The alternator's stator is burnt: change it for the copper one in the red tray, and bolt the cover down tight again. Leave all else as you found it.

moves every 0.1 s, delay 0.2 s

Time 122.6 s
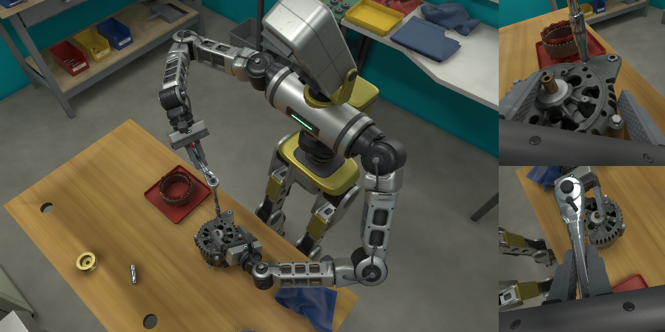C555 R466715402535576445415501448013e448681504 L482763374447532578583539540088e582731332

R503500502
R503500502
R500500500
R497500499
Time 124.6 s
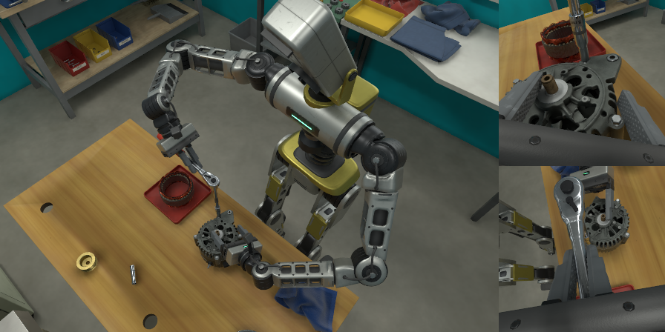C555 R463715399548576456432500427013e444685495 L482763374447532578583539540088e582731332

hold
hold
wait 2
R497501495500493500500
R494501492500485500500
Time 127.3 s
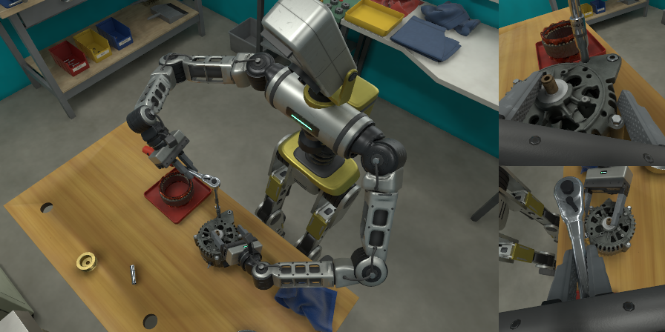C555 R461715396556576467449500414013e440688483 L482763374447532578583539540088e582731332

R507501507500518499500
R508501506500518500500
R508501506500518500500
R507502505500515500500
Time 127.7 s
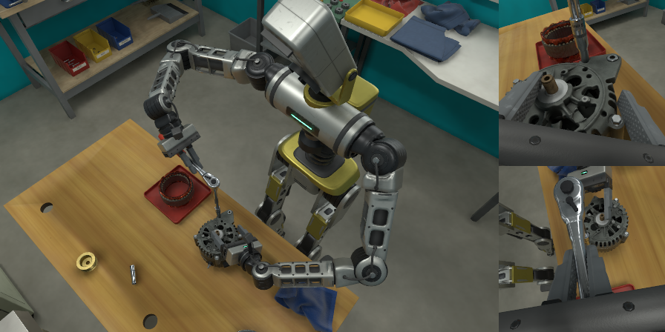C555 R464716400544576452426500432013e444685496 L482763374447532578583539540088e582731332

R502501500500504500500
R496501496500492500500
R494501495501485499500e491504484 L500509497495501503500
R495501496500484500500e491503481 L500509497495503503500
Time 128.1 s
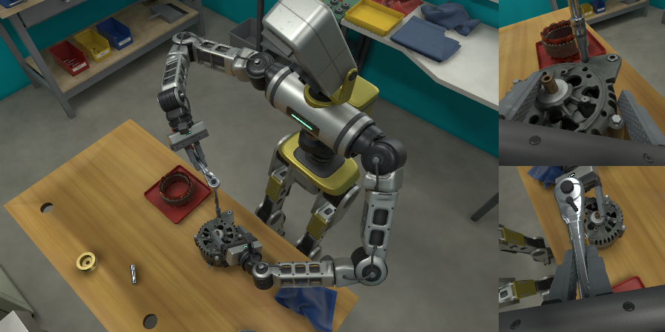C555 R466716402536576445417499445013e447683503 L482763374447532578583539540088e582731332

R497501498500482500500e491503480 L501509496495505503500
R497501498500478500500 L501509496495508503500
R495501496500475500500
R493501493500474499500
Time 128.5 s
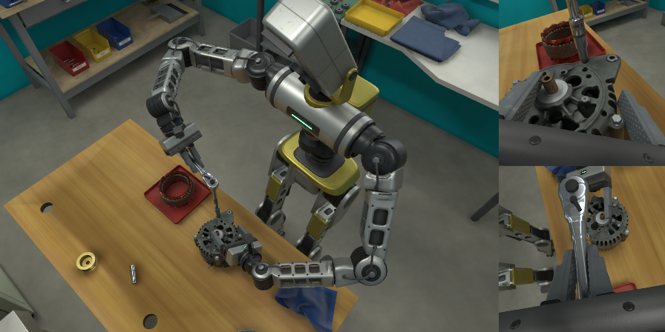C555 R464716400546576454429500430015e445684498 L482763374447531579583539541088e582731333

R492501491501475499500
R493501490501476499500
R494501489501477499500 L501510496493506503500
R496501489502479499500 L501510496493505503500
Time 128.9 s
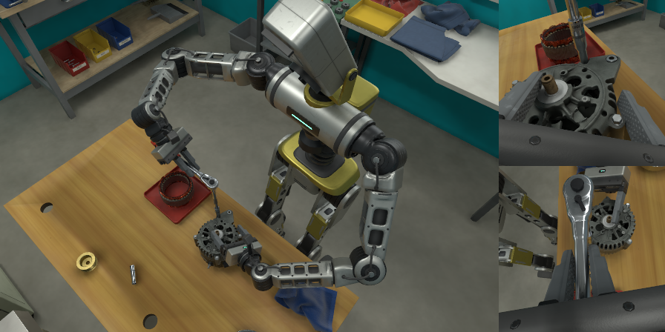C555 R461716397556576467450499414016e441686487 L482763374447530579583538540088e581731333

R497501489501480500500 L501510496493503503500
R497501488501481500500 L500510497493501503500
R498501487501483500500 L500510497493500503500
R499501487501484500500 L500510497494499503500
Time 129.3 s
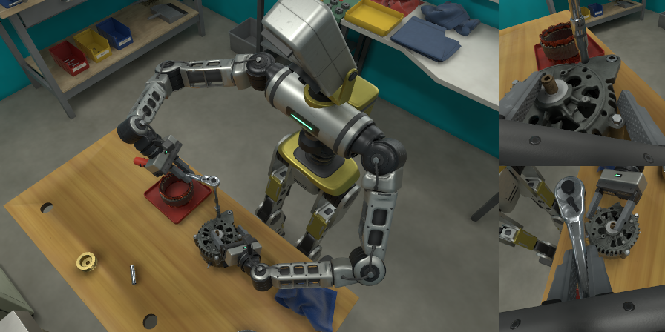C555 R459716392563576482474499404013e438688473 L482763374448531580583539540088e581731333

R500501488500484500500 L500510498494499503500
R500501490500485500500 L500510498494498503500
R500501494500491500500
hold
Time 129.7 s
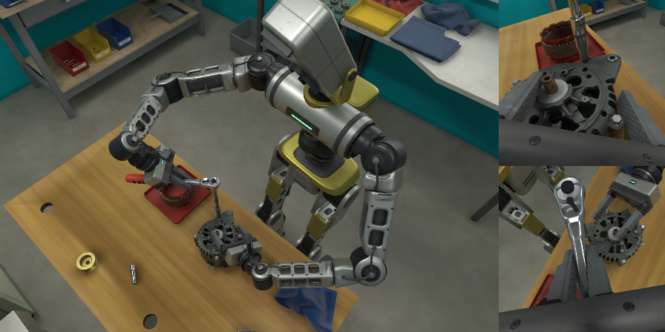C555 R458716387565576499497500400013e438688459 L482763374447532579583539540088e582731333

hold
R500501499
hold
hold
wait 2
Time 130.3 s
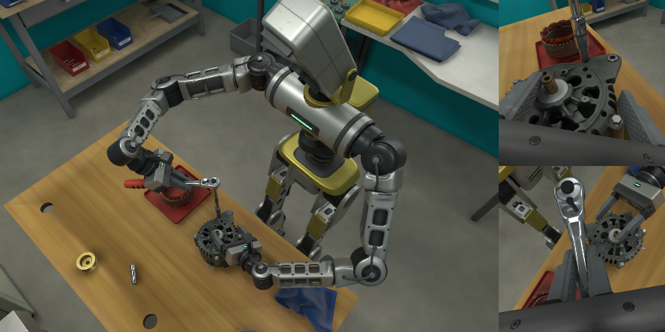C555 R458716386565576502503500400013e438688454 L482763374447532578583539540088e582730332

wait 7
R500501503500507500500
R500500507500515500500
R500500510499518500500
R501500509499517500500
R502500509500517500500
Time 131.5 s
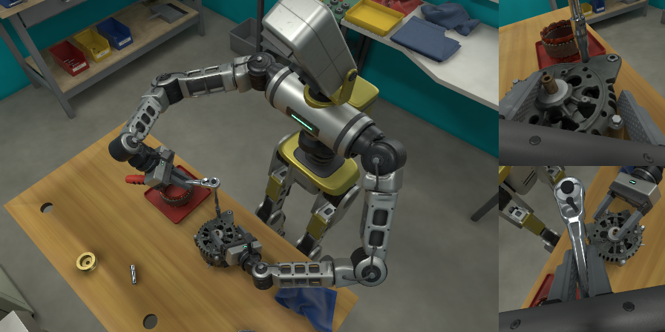C555 R458715388564576495492501400013e438688460 L482763374447532578583539540088e582730332

R502500509500517500500
R503500509500518500500
R504500509500518500500
R505500508500517500500
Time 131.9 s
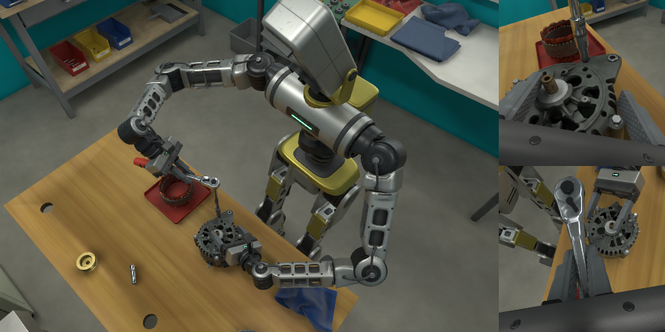C555 R459715393561576478466500406013e438688474 L482763374447532578583539540088e582730332

R505501508500517500500
R505501508500517499500
R506501508500517499500
R507500506500517500500
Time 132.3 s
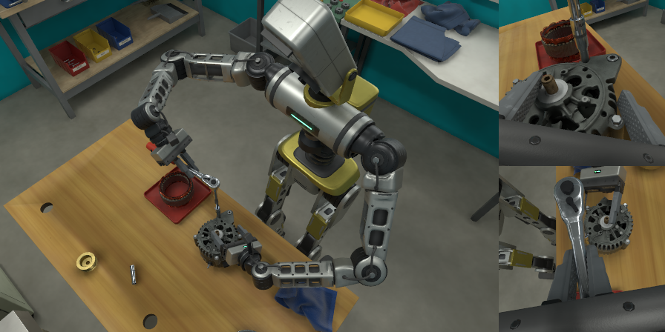C555 R461715397553576463442500419013e441687488 L482763374447532578583539540088e582730332

R508500506500517500500
R508500505500516500500
R508499505500515500500
R504494503500510499500
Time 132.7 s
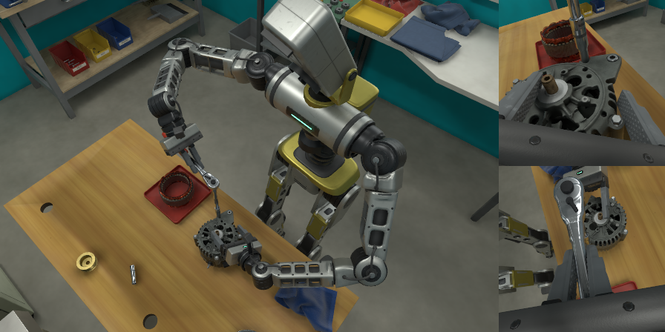C555 R464715400541576450422500437013e445684499 L482763374447532578583539540088e582730332

R502488499
R505487493
R511490487499499500500e492499485
R519495480500498500500
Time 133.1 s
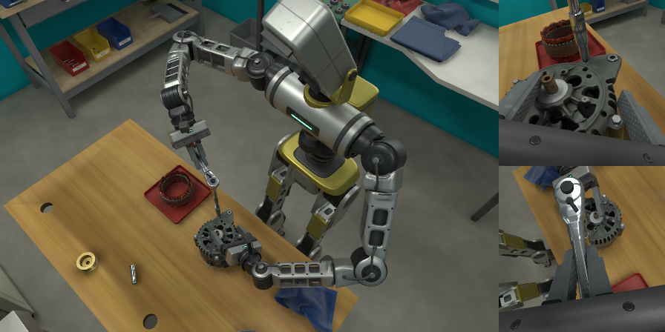C555 R467714402533576444414500450013e448682503 L482763374447532578583539540088e582730332

R524497475500498500500
R526498473
R525498474499498500500
R521500478
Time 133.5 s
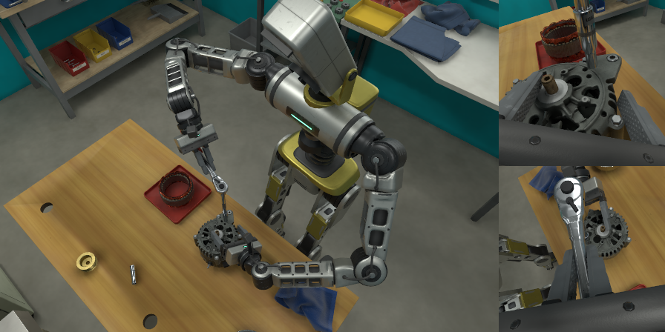C555 R475711394534577445415500448013e442683493 L482763374447533578583539540088e582730332

R515502484
R507504491
R502507497
hold
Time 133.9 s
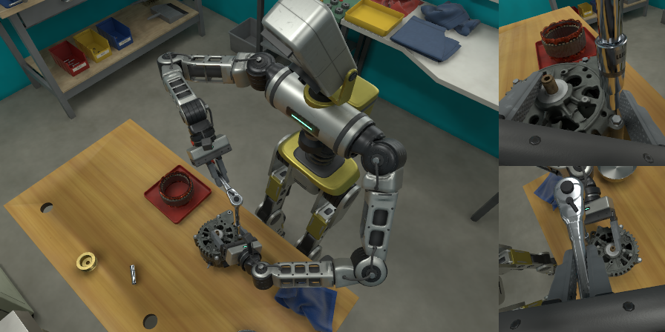C555 R483711385534576446416500446013e439686479 L482763374447532578583539540088e582730332

hold
R499499500
hold
hold
hold
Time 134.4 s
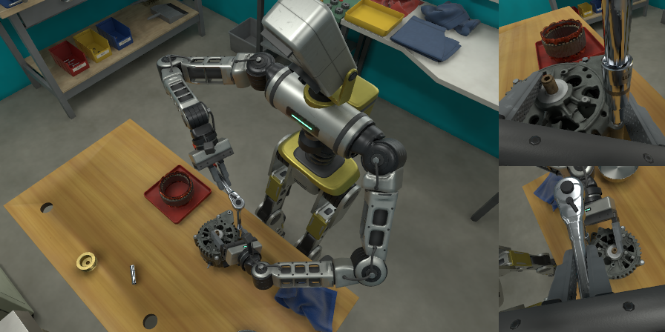C555 R485713384535576445416500446013e439687479 L482763374447532578583539540088e582730332

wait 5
R500501500
R501503501
hold
R499501500
R498501500
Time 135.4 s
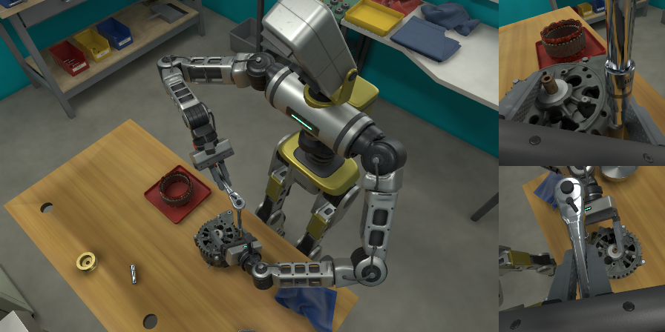C555 R485714384535576445416500446013e439687479 L482763374447532578583539540088e582730332

R498502500
R499502500
hold
hold
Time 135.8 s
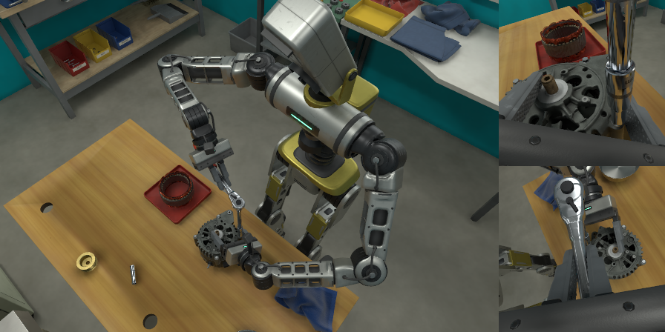C555 R485715384535576445416500446013e439687480 L482763374447532578583539540088e582730332

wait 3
R498501498
R497501497
R497501496
R498502496
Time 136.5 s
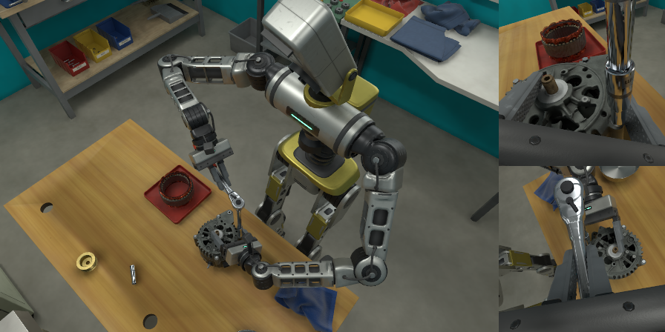C555 R485715384535576445416500446013e439687480 L482763374447532578583539540088e582730332

R500502498
R502502500
R504502502
R503502502
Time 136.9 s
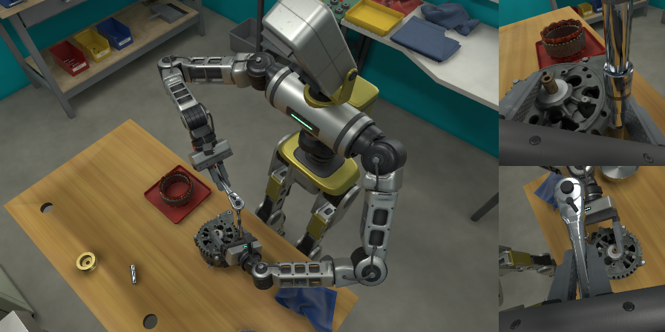C555 R484714384535576445416500446013e439687479 L482763374447532578583539540088e582730332

R500502501
R496501500
R495501499
R495501499
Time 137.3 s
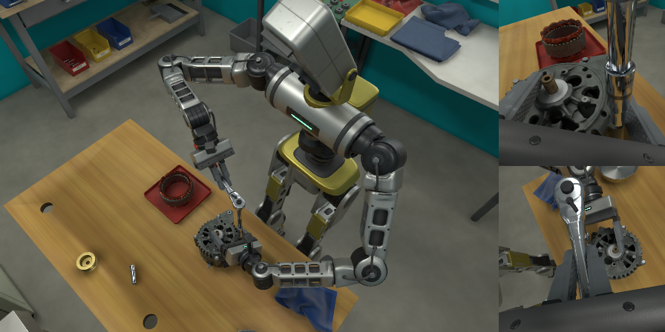C555 R485715385535575444416499446013e439687480 L482763374447532578583539540088e582730332

R498501499
R501501499
hold
hold
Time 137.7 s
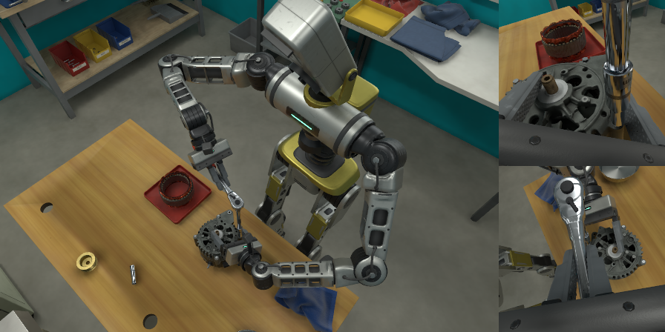C555 R484715384536575445416501446013e439688481 L482763374447532578583539540088e582730332

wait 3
R500501499
R499501499
R498501499
R497501500
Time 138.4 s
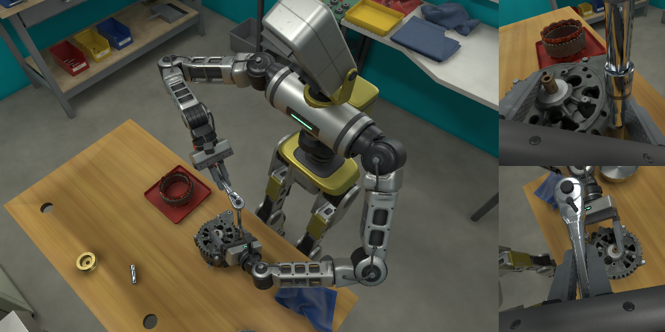C555 R485715384535576445416500446013e439688480 L482763374447532578583539540088e582730332

R497501500
R497501500
R499501499
R502501497
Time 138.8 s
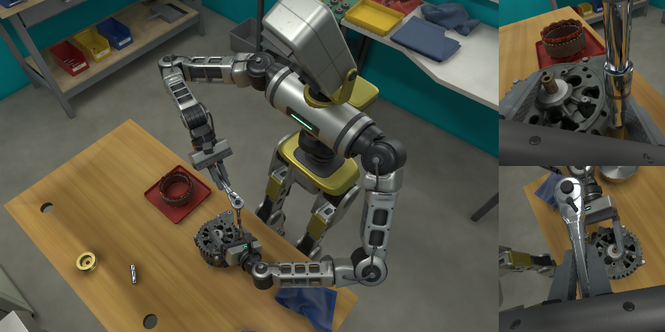C555 R484715384536575445416500446013e439688481 L482763374447532578583539540088e582730332

R504501496
R504501497
R501502500
R499502503e501497504
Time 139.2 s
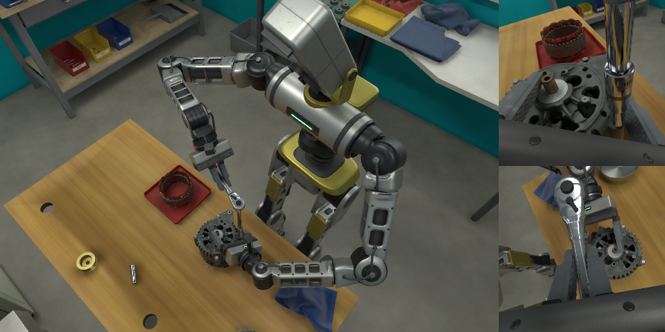C555 R485714384535576445416500446013e439687479 L482763374447532578583539540088e582730332

R498502504e501495505
R498501503
R499501500
R499500497
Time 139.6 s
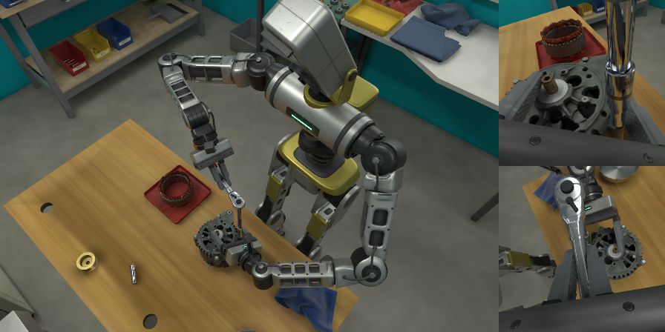C555 R485715385535575444416499446013e439687481 L482763374447532578583539540088e582731332

R500500497
hold
R499501499
R499501499
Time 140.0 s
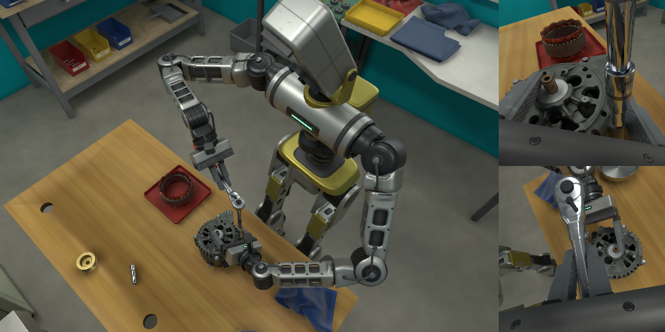C555 R485715384535576445416500446013e439686480 L482763374447532578583539540088e582730332

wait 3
R497501499
R496501498
R495501498501500501500
R495501498
R498501499
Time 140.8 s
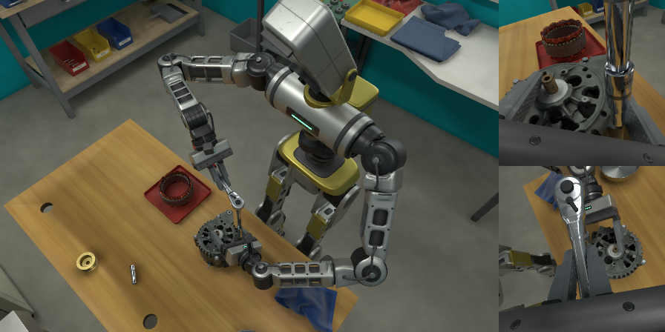C555 R484715384536576445416501446013e439687480 L482763374447532578583539540088e582730332

R502501499
R505501499
R504501499
R501501500
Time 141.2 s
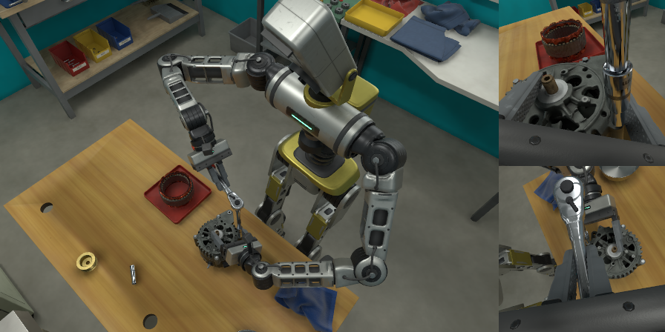C555 R484715384535576446416500446013e439687480 L482763374447532578583539540088e582730332

R498501502
R496501503
R496501503
R498500500
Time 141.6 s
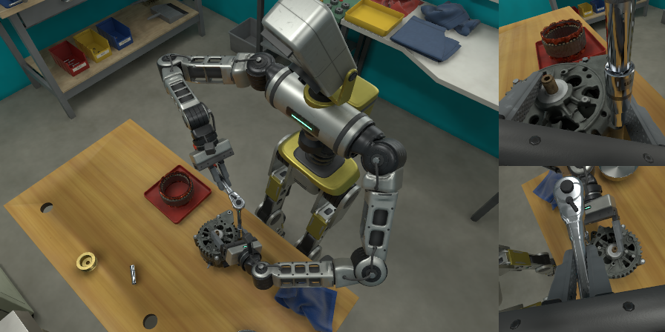C555 R485715384535576445416499446013e439686480 L482763374447532578583539540088e582731332

R500500497
R501500497
R500500498
hold
